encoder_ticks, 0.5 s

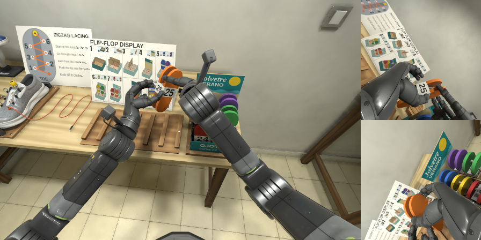R joints 38 4 -40 111 -6 -85 144, 552 19 1128, 70 69 -18, 53 -67 -52, 61, tips 15 9 125, 24 84 126, 6 86 125, -10 43 56, -22 42 50. L joints 16 26 -33 117 -27 -34 147, 527 84 1110, 62 -78 10, -78 -63 0, 47, tips 15 -16 124, 23 -78 125, 6 -77 126, -10 -40 65, -22 -40 58. Torso joints 373. Base. Head 0 48. Camera 72 0 1463, 67 0 -75, 0 -100 0
2485,2093,1594,3316,1980,1084,3689,61,15,9,125,24,84,126,6,86,125,-10,43,56,-22,42,50,2233,2342,1676,3380,1737,1660,3717,47,15,-16,124,23,-78,125,6,-77,126,-10,-40,65,-22,-40,58,373,0,0,2048,2048,2594

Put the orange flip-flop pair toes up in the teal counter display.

2426,2092,1466,3500,1758,858,3714,46,16,24,124,23,78,126,6,76,124,-10,43,56,-22,42,50,2154,2433,1794,3364,1804,1788,3728,47,15,-16,124,23,-78,125,6,-78,126,-10,-40,66,-21,-39,58,374,0,0,2048,2048,2594
